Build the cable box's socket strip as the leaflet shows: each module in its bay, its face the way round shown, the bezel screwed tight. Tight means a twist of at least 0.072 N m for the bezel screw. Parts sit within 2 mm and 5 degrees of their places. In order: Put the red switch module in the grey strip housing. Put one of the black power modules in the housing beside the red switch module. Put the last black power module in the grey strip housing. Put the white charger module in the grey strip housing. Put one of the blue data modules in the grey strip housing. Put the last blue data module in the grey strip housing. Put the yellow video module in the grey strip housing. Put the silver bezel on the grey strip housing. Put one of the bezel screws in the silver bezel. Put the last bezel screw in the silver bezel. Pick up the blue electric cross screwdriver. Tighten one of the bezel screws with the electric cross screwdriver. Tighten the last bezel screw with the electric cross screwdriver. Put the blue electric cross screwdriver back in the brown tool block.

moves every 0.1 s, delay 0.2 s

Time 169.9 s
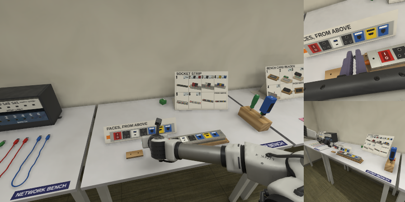C532 R499636376486557581598500518008e574570277

hold
hold
hold
R510503506
R520506512e506513490
R523507514500500501500e505517490
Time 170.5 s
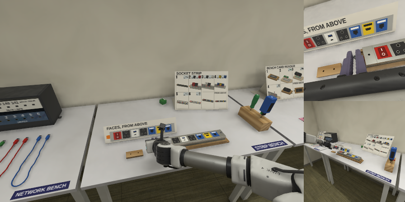C532 R500640375485557581598499518008e575574275

R518506511e505518490
R510505507e503515494
R504504503e502515496
hold
hold
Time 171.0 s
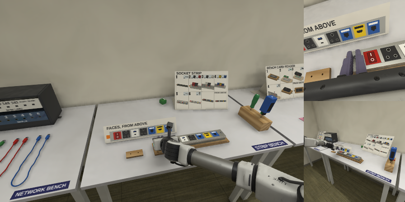C532 R509643381485557581598500518008e578581271

hold
hold
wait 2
R499502500
R499504500
R500506500
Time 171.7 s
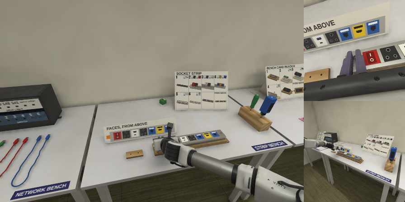C532 R509644381485557581598500518008e578583271

R500506500
R500506500
R500506500
R500505500
hold
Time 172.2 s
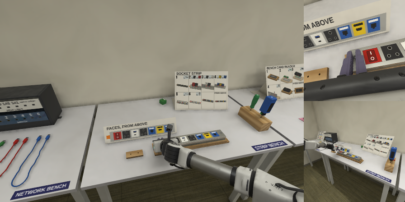C532 R509647381485557581598500518008e578586271

hold
R500500500500500500518
hold
hold
hold
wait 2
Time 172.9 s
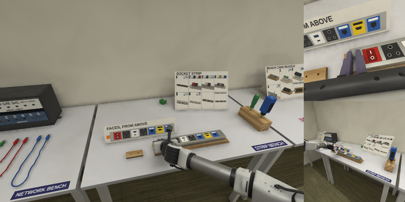C532 R509647381485557581598500518016e578587271

hold
hold
R500490500
R500480500500500500540e500479500
R500471500500500500540e500470499
R500470500500500500540e497470501
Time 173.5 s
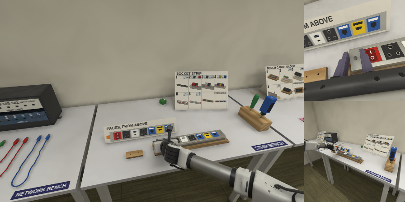C532 R509645381485557581598500518026e578583270

R500474501500500500540
R500481501500500500540
R500490501500500500535
hold
hold
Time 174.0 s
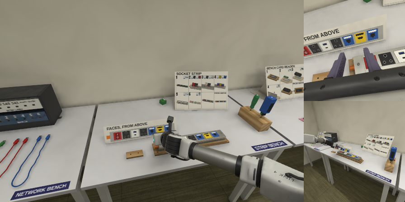C532 R509633381485557581598500518059e577573270

hold
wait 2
B501499500
B501496500
B502492500
R501500500 B504487500
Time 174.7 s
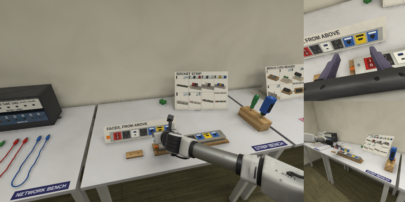C532 R509633381485557581598500518072e577573270

B505482500
B506478500
B507474500
B508471500
B509467500
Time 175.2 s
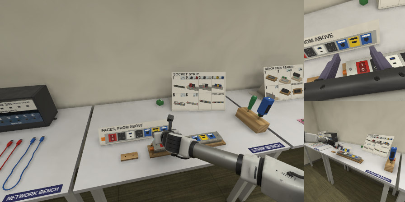C532 R509633381485557581598500518072e577573270

B510464500
B511461500
B512459500
B512457499
B513455499
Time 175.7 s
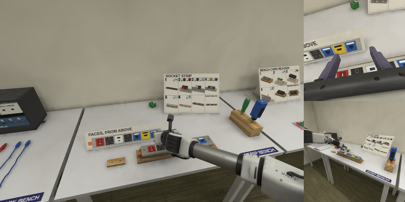C532 R509633381485557581598500518072e577573270

B513454500
B513453500
B513453500
B513453500
B513453500
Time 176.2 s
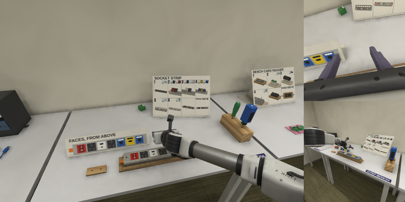C532 R509633381485557581598500518072e577573270

B513454500
B512456500
B512458500
B511460500
B511462499
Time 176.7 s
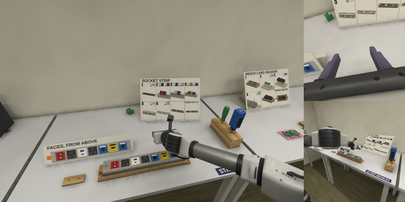C532 R509633381485557581598500518072e577573270

B510465499
B509469500
B507473500
B506477500
B505480500
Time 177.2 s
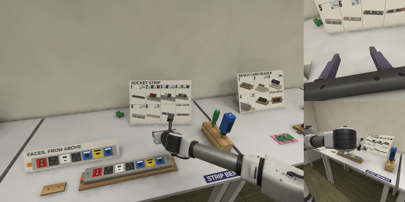C532 R509633381485557581598500518072e577573270

B505484500
B503489500
B502494500
hold
hold
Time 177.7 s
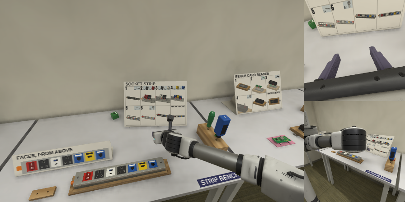C532 R509633381485557581598500518072e577573270

hold
hold
R499486501
R497470504
R494456509e489458504
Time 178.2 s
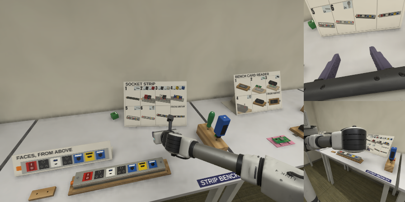C532 R509631381485557581598500518072e577572270

R494451515e488461506
R499450521e492478505
R508453525499500500500e496492504
R521461526497500500500e497494502
R532467525494500499500e498498503
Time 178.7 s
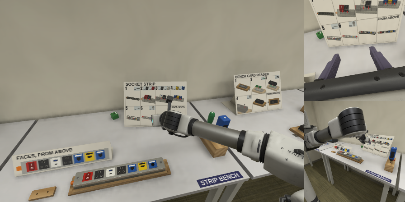C532 R508608389485558580598500518072e573558272

R542476520488500498500e498500505
R548483514484500497500e497500507
R552490507481499496500
R554494500481499496500
R554498494480499496500
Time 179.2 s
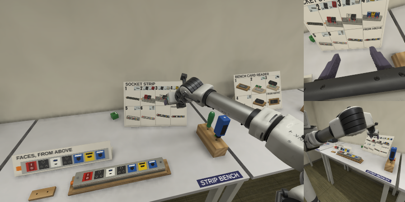C532 R530596398488574566598500518072e571557275

R555501489480500496500
R555503485480500496500
R555504482481500496500
R554506480481500496500
R553507478480500495500
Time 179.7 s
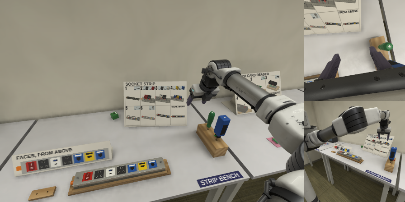C532 R557596392492592538598500519072e568555280

R551507476480500495500
R548506477481500495500
R537505481484501496500
R524504487488501497500
R511503494493500498500
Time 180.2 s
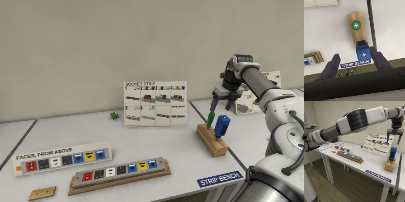C532 R581599381498600506598501519072e563556290

R504501498
hold
hold
hold
R501514500500499499500
R502527499
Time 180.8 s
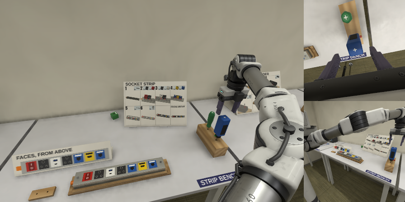C532 R584599379500600500598500519072e561556293

R502535498500499499500
R501532499501499500500
R500529499
R500526500
R500522500
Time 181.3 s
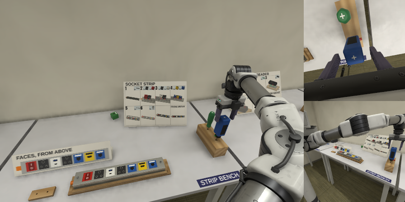C532 R585613379501600501598499520072e565562290

R500517500
R500510500
hold
R500500500
R500500500500500500460
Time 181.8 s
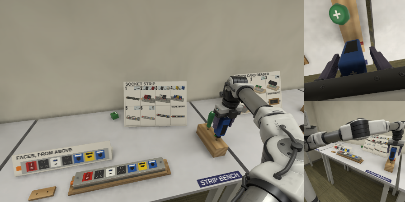C532 R585621379501600501598499520072e567565289

R500500500500500500460
R500500500500500500460
hold
R500499500500500500460
R500500500500500500460
R501500500500500499490
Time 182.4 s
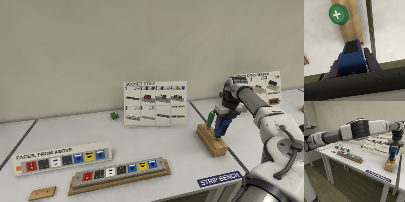C532 R585621379500600501598500520042e567565289

R501500500500500499490
R501500500500500500490
hold
hold
hold
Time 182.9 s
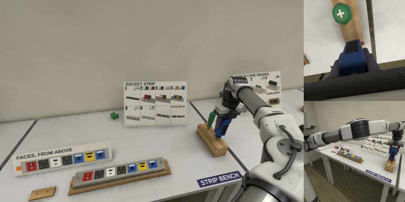C532 R585621379500600501598500521042e567566289

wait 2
R500489500
R500477500
R500462500500500499500
R500455499
R500456500
R496463500
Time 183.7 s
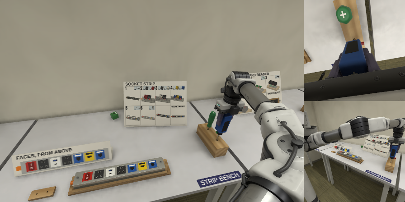C532 R585611378500600501598499520042e564560290

R478476500
R458487498
R446495495
R445496492500501500500
R445498489
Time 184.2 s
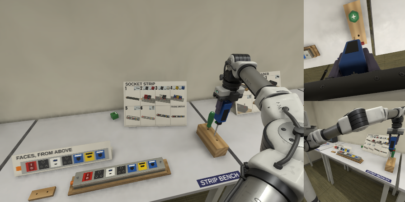C532 R574598378501600501598499520042e563553288

R446499486e504495490
R446499484e505501493
R447499483
R447500482499500500500
R447500481e501505501
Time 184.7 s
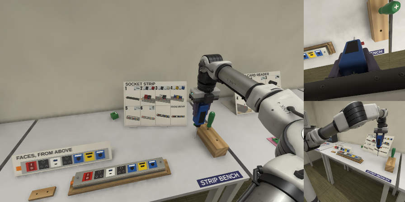C532 R546598372501600501598498520042e565550283

R447500481e501508504
R448501481
R448501481
R447501481
R447500482500501500500e493506516
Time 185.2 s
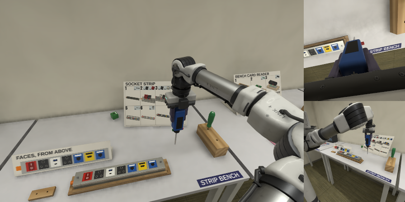C532 R520599363502600500598498520042e563550285

R447500482e492509519
R448501482
R448501482
R448500482
R447500482e480506526
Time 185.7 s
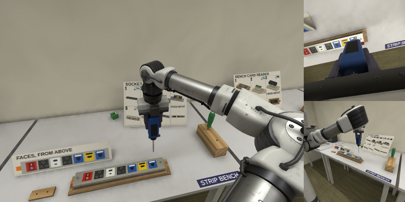C532 R493600354502600500598498519042e558550294

R448500482e478509528
R447501482
R448500482
R447500482e467501526
R448500483e464510529
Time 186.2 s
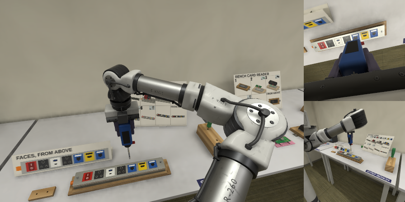C532 R466601345502600500598498519042e545550306

R447501483e461507527
R447501483
R447500482
R448500482
R449500483
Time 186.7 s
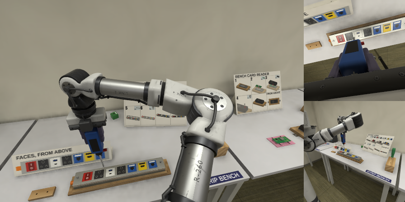C532 R439601336502600500598498519042e525551319

R458500486500501500500e461506513
R469500490e470515513
R484500495e484513508
R494499498
hold
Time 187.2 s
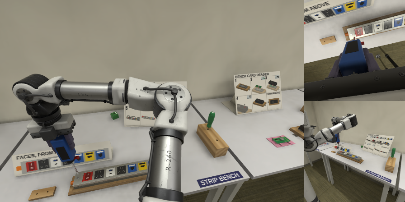C532 R418602330502600500598499518042e507553326

hold
hold
R500506505500499501500
R500513508
R500515507500500501500
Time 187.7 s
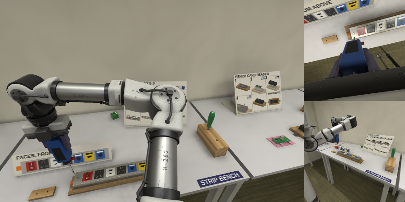C532 R417602330501600500598499518042e507554326

R500511503
R500506500
hold
hold
hold
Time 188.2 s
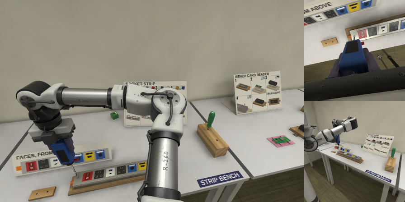C532 R417608332500600500598500518042e508556327

hold
hold
hold
R500498500
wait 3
R500500500
R500502500
R500503499
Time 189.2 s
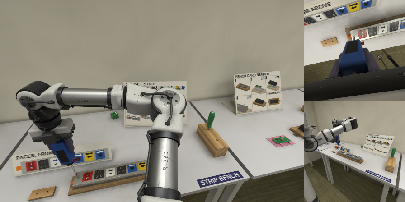C532 R417608332500600500598500518042e508556326

R500503499
R500503500
R500504500
R500504500
R500504500
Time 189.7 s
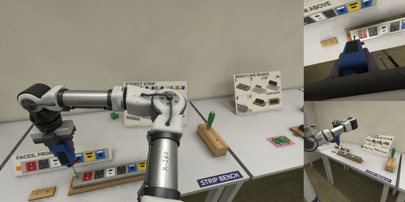C532 R417610332500600500598500518042e508557327

hold
hold
hold
hold
hold
